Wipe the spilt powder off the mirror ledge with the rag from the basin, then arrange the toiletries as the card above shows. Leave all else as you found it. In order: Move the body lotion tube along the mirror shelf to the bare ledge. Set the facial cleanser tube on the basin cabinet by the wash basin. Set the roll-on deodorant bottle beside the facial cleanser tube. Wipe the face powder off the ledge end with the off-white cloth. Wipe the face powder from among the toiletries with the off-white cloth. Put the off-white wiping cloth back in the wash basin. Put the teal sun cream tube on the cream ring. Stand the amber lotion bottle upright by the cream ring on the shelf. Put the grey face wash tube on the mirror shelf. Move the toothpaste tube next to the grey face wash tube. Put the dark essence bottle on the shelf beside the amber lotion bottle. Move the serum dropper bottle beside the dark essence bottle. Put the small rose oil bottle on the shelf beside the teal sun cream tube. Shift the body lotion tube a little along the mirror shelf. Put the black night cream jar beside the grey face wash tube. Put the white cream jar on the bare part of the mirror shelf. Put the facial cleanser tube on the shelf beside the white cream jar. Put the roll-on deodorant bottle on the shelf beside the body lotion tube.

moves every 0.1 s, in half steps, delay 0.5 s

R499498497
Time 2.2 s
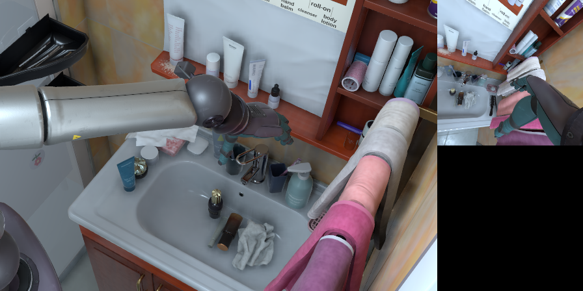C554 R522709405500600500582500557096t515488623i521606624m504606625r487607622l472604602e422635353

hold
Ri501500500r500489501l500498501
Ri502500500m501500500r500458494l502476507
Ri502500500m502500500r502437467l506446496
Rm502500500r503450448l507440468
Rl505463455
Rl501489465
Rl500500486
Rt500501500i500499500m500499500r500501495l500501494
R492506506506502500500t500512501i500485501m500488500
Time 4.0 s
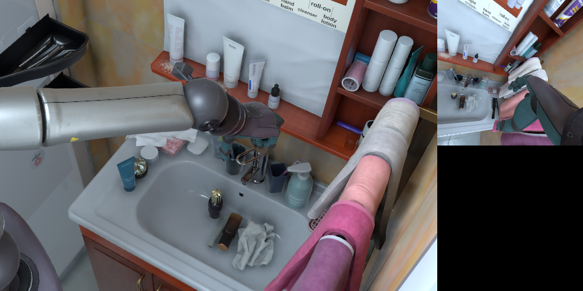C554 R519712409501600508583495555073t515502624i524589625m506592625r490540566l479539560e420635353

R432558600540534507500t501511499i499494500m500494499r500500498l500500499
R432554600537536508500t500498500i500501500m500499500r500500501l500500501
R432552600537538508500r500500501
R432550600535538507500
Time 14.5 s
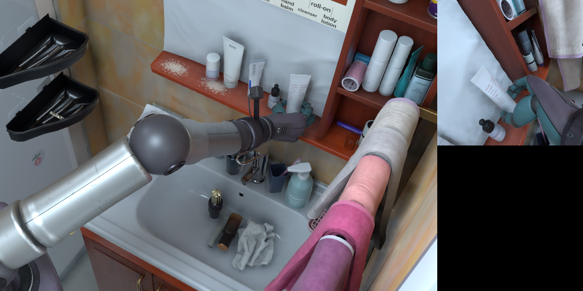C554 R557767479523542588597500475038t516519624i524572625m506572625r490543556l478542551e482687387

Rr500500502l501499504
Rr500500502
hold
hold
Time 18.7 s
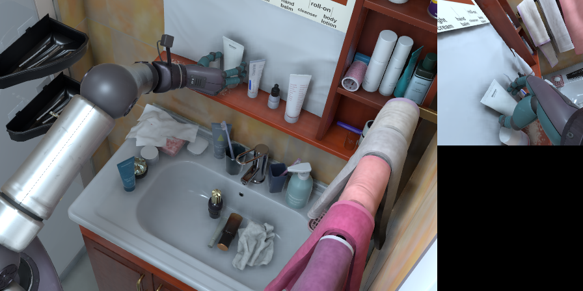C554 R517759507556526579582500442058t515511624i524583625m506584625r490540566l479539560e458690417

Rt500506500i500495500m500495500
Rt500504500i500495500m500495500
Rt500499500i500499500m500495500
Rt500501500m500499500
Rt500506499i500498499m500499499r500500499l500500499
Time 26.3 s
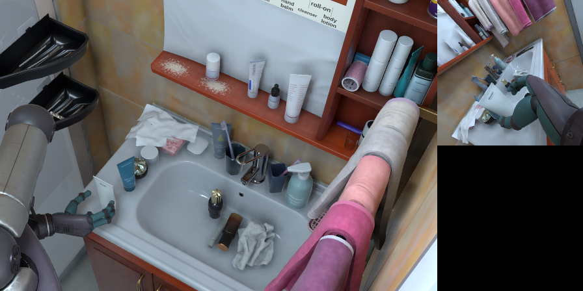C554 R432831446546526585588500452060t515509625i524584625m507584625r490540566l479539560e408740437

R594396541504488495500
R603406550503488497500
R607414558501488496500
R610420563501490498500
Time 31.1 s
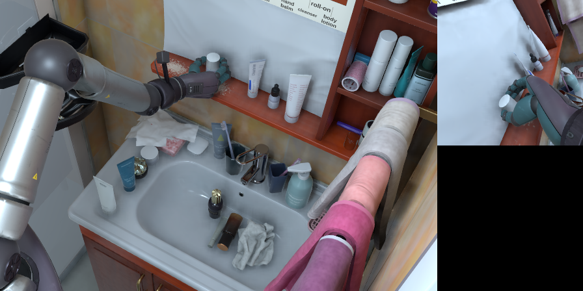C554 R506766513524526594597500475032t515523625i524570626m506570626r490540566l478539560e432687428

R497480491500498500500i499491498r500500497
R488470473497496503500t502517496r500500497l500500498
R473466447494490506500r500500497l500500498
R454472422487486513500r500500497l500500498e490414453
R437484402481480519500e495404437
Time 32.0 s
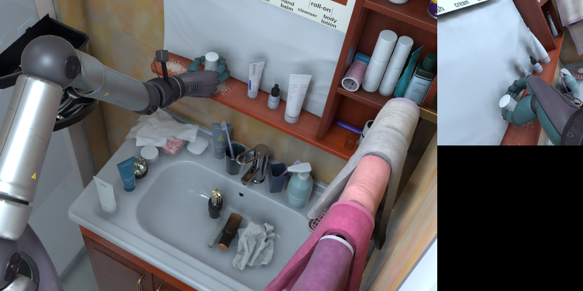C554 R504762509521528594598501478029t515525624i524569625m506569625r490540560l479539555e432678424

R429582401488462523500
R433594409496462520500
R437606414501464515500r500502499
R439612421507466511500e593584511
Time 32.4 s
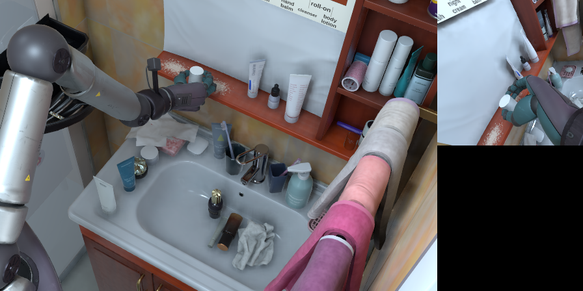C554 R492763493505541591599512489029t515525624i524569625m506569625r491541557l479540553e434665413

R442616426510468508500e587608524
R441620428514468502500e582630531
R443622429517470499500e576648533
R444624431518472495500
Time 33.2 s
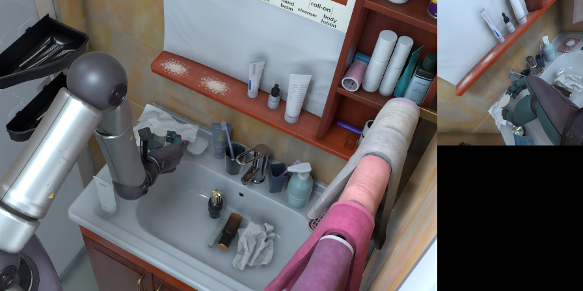C554 R472795467466541585594525525029t515525624i524569625m506569625r490543556l478541551e460685413

R445608444519484485500e499670496
R452590453517488487500e489640494
R465564465
R480536479506496494500
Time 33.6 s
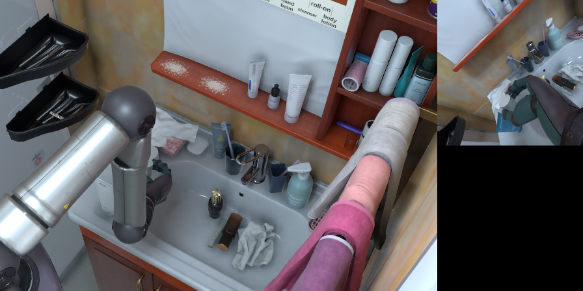C554 R463814457456533584590518540029t515525624i524569625m506569625r490543556l478541551e468713416

hold
hold
R499500497
hold
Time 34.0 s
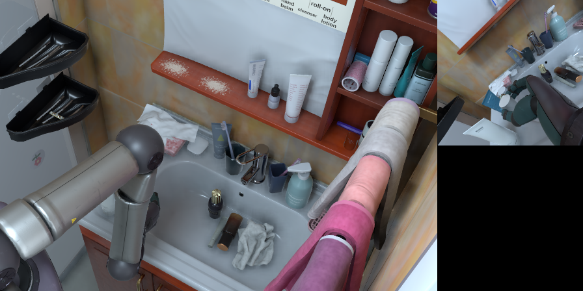C554 R454830449452528583587506549029t515525624i524569625m506569625r490543556l478541551e468737415

hold
R499498497
R497500497
R492514491503500499500
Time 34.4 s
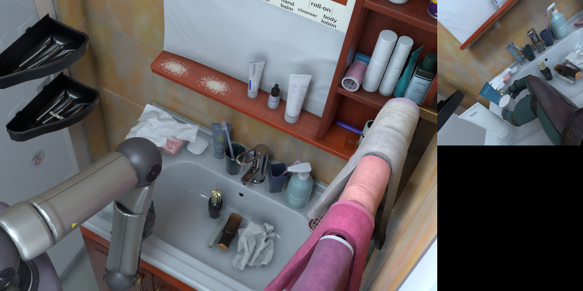C554 R453834447451527583587503550029t515525624i524569625m506569625r490543556l478541551e467740415

R486528485505498497500
R486538485506498496500
R487540489
R492534493
R495526496
R499516497
hold
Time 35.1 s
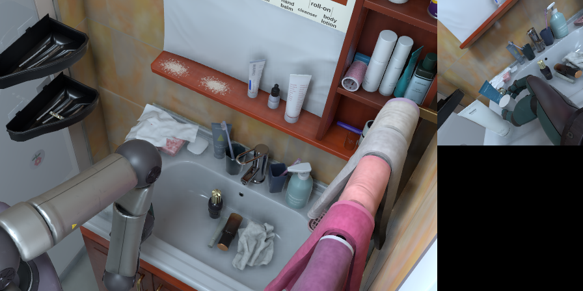C554 R451836446451527583586502550029t515525624i524569625m506569625r490543556l478541551e467744414

hold
hold
Rt501513497i499493498m500494498
Rt500504499i500498499m500498499
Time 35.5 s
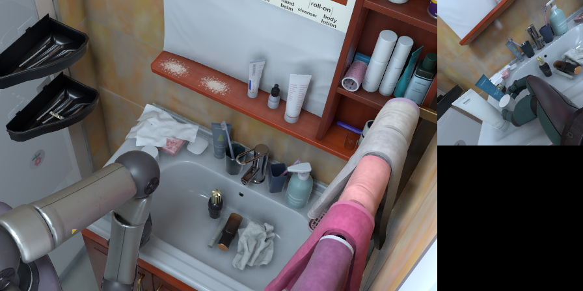C554 R450842445451526583586500551029t515525624i524569625m506569625r490543556l478541551e466749412

Rt500499500i500501500m500501500
Rt500497500i500503500m500503500
Rt500496500i500505500m500505500
Rt499494500i500506500m500506500r500498504l500500503
Ri500504500m500504500r500499503l500499503
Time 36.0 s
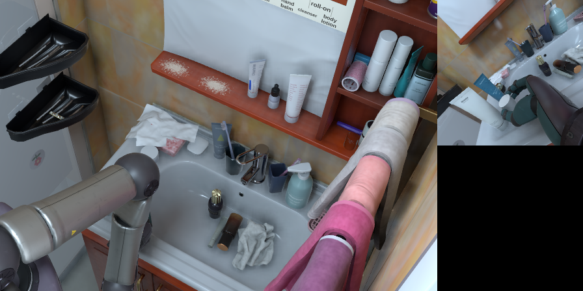C554 R450842445451526583586500551029t516525624i524569625m506569625r490543556l478541551e466750412

Rt500497500r500498506l501498506
Rr500499504l500499504
Rr500500504l500500503
Rr500500502l500500502
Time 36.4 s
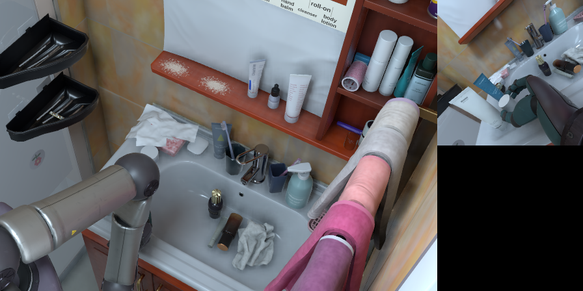C554 R450842445451526583586500551038t516521624i524574625m506573625r490543556l478541551e466750412

Rr500500502
Rr500500502
Rr500500502l501500501
Rr500499501
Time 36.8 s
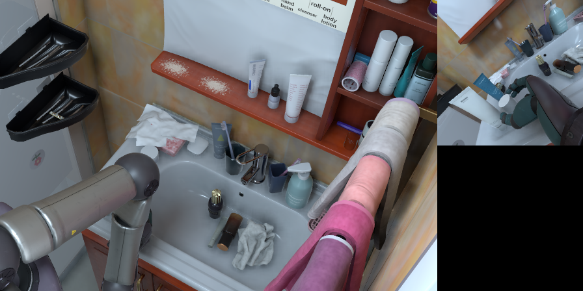C554 R450842445451526583586500551044t515517624i524576625m506576625r490541562l478540557e466750412

R501498496t500498500i500502500m500503500r500499501
R507494485
R516490471
R525484456497500497500
R532478447492500491500
R539476452482502484500e510458508
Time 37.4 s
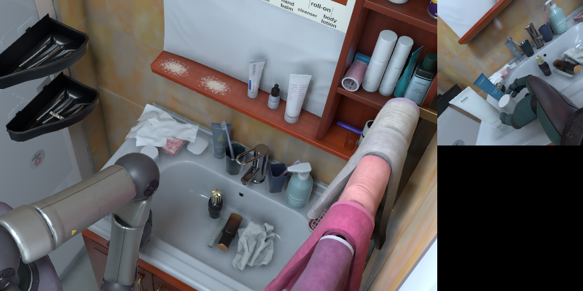C554 R450842445451526583586500551045t515517624i524577625m506577625r490540566l479539559e466750412

R542474461472504476500
R547472471465508472500
R549472480462510469500
R553472486459510470500
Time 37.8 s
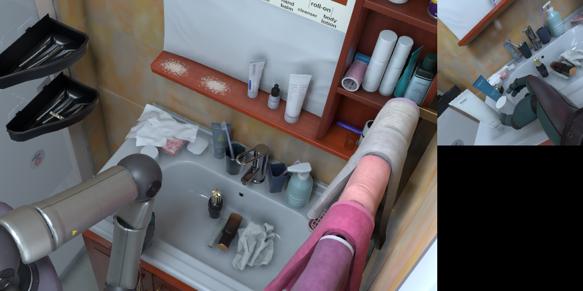C554 R453841440451528583586500551048t515515624i524578625m506579625r490540566l479539559e468748411

R557474491457510469500
R563476495457508471500e469406536
R568476499454508473500
R573478501454506473500
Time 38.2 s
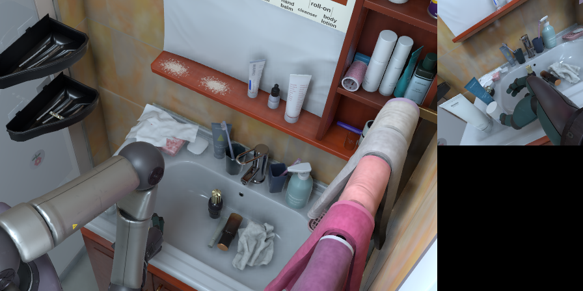C554 R461837435459548578588496548048t515515624i524578625m506579625r490540566l479539559e468738414

R581480503454506474500
R589486506454502474500
R597490511453500476500e452436524
R610494512452496478500e458452520
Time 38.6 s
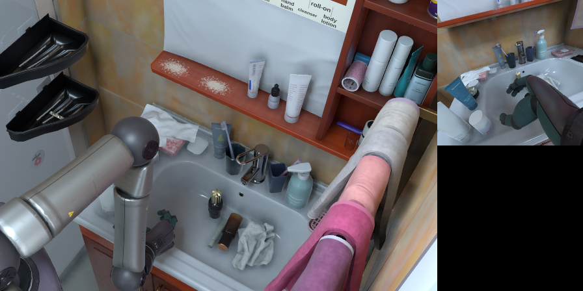C554 R471835434472570566589493545048t515515624i524578625m506579625r490540566l479539559e465723419

R619500516452490478500
R630512515454484481500
R639522513457478482500
R642536510461472483500e543538478
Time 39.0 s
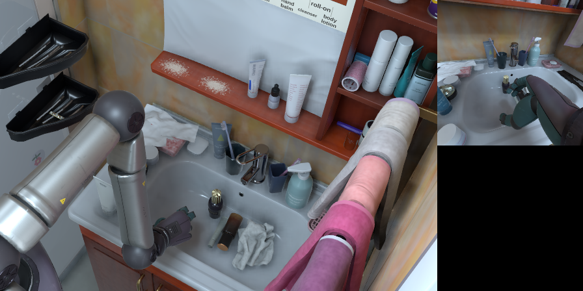C554 R485833434484587546588492546048t515515624i524578625m506579625r490540566l479539559e458711423

R641546506467464485500e559556467
R636560502473458487500e574578453
R629570498478454489500
R618582492487452489500
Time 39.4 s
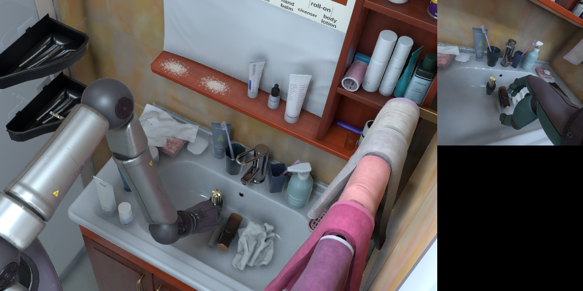C554 R504835437491597523584495554048t515515624i524578625m506579625r490540566l479539559e456708424

R605588488490454491500
R580586486494460492500
R553574486497470495500
R528550490
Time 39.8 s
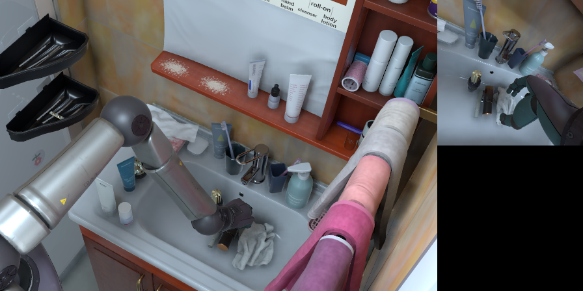C554 R526844437495600505570500571048t515515624i524578625m506579625r490540566l479539559e466718418

R510526495501490498500
R503510499
hold
hold
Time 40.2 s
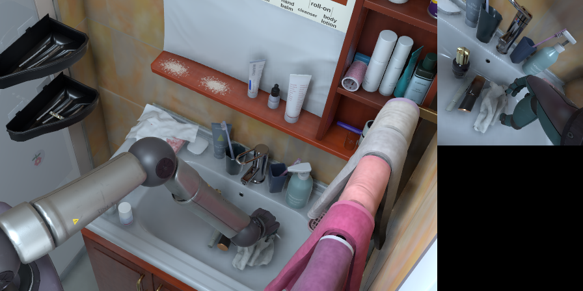C554 R541858436499600500553501585048t515515624i524578625m506579625r490540566l479539559e476736407

hold
hold
hold
hold
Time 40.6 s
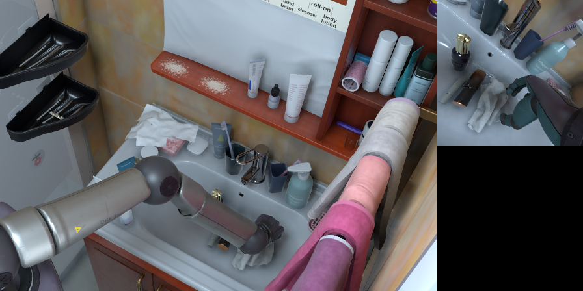C554 R542861435500600500549501587048t515515624i524578625m506579625r490540566l479539559e477741404

R498498499
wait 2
R498498499
Re516490482
Re529484468
R499498497e538480455
Re538480449
Re536484447
Re534488446
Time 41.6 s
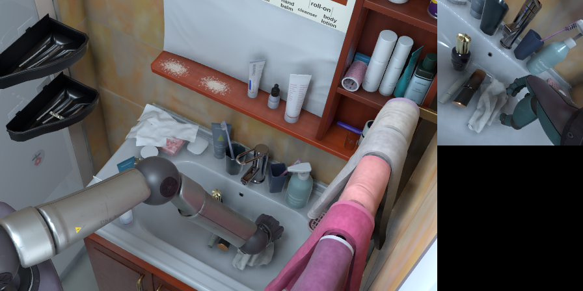C554 R542861435500600500549500587048t515515624i524578625m506579625r490540566l479539559e477741404

R499500497e529496449
R497516495e520518458
R496536492e504542474
R494556492
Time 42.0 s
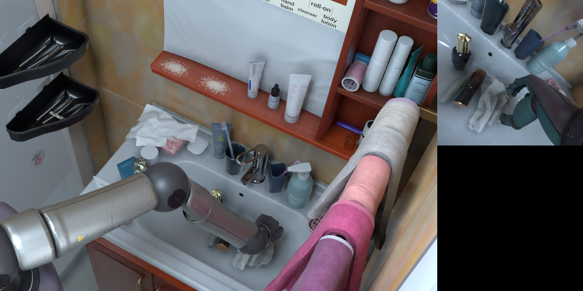C554 R542862435500600500549500587048t515515624i524578625m506579625r490540566l479539559e483737397

R494566492
R496566492
R496562494
R497552497
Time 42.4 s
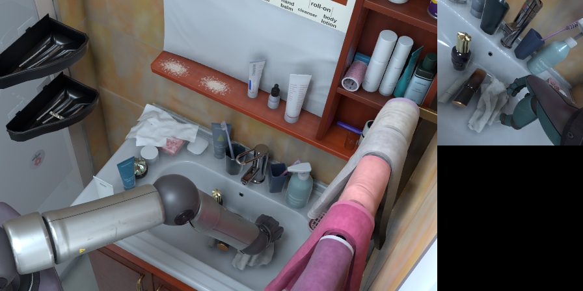C554 R542864435500600500549500587048t515515624i524578625m506579625r490540566l479539559e487739390

R496544499
R498530499
hold
hold
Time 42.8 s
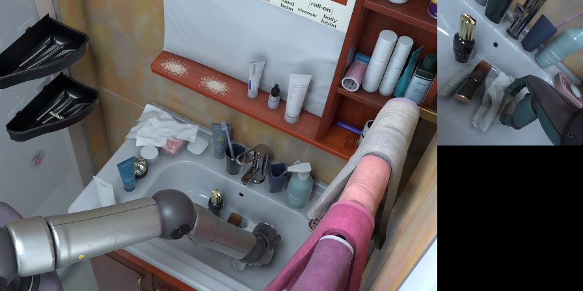C554 R542874434499600500549501587048t515515624i524578625m506579625r490540566l479539559e484751389

hold
Rm500500501
hold
Rt500505500i500495500m500496501
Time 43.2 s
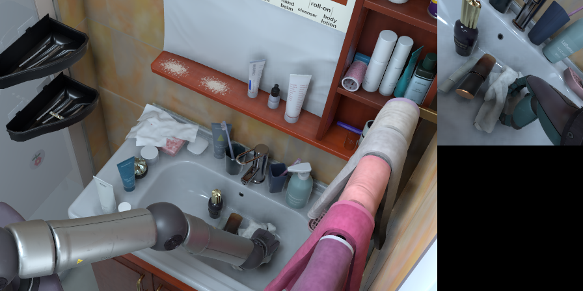C554 R542880434500600500549500587048t515515624i524578625m506579625r490540566l479539559e480759388

R497500497m500496500
Rt500505500m500495500
Rt500504500i500496500m500495500
Rt500504500i500496500
Rt500504500i500496500m500496500
Rt500504500i500496500m500496500
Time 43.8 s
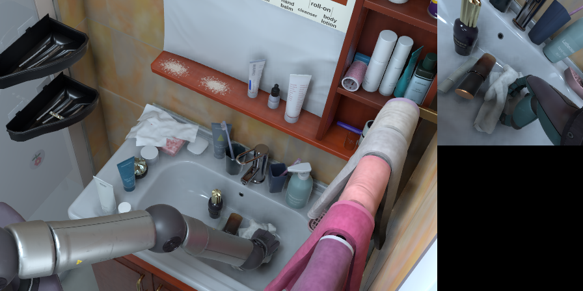C554 R542880434500600500549500587044t515517624i524576625m506577625r490540566l479539559e480760387

Rt500504500i500496500
Rt500504500i500496500m500496501
Rt499504500i500496500
Rt499504500i500496500m500496501
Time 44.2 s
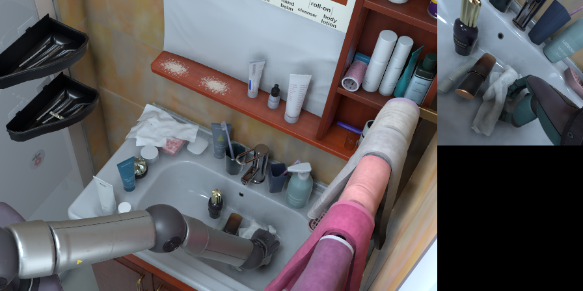C554 R542880434500600500549500587033t515522624i524570625m506571625r490540566l479539559e480760387

Rt500505500i500496500m500496500
Rt500504500i500496500m500496500
Rt500505500i500496500m500496500
Rt500505500i500496500m500496501
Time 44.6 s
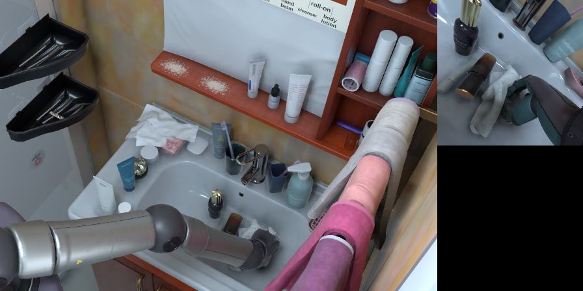C554 R542880434500600500549500587024t516527624i524565625m506566625r490540566l479539559e480759388

Rt500505500i500496500m500496501
Rt500505500i500495500m500496501
Rt500505500i500495500m500496500
Rt500505500i500495500m500495500
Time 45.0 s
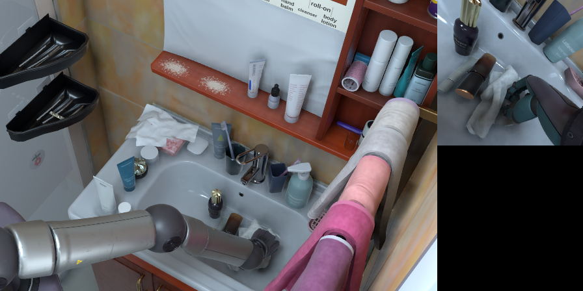C554 R542880434500600500549500587014t515532624i524560625m506561625r490540566l479539559e480759388

Rt500506500i500495500m500495500
Rt500507499i500494499m500496500
Rt500508499i499494498m500496500
Rt500504499m500496500
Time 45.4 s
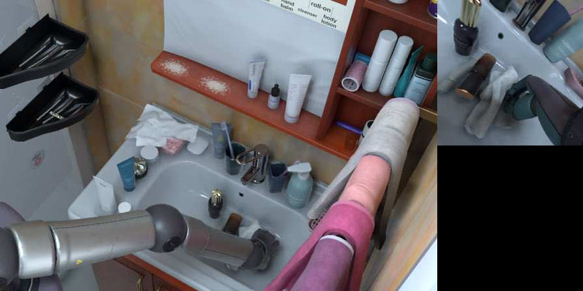C554 R542880434500600500549500587002t515538625i524555625m506556625r490540566l479539559e480759388

Rt502519492i497491496m500494496r500500499
Rt505537483i494483493m499485491r500500497l500500497
Rt507547473i492479489m498480487
Rr500500497
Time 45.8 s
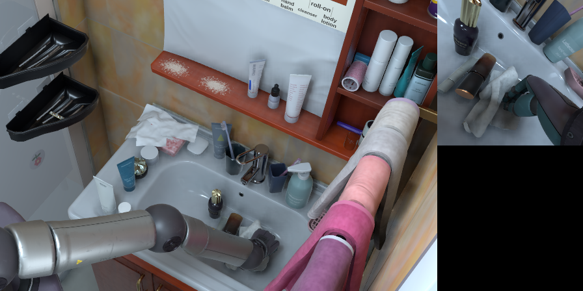C554 R542880434500600500549500587000t515540626i525551626m506551625r490540566l479539559e480759388

Rt506540475i492479489r500500497l501501498
R498496499r500500497l501501498
R498476508t506539475m498481487r500500497l500501498
R496450520r500500497l500500498
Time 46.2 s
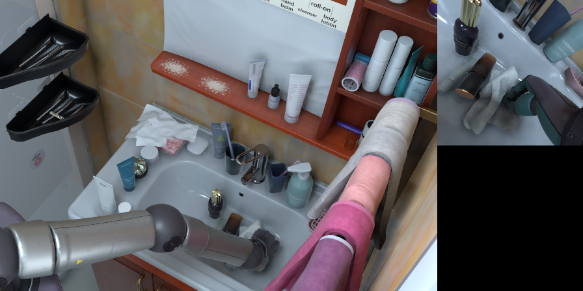C554 R542880434500600500549500587000t515548624i524548625m506548624r490540564l479540557e480760388

R496422532l500500498
R493404542r500501498l500501498
R492394546t506539475l500501498e520384528
R490390545r499501499e514386528
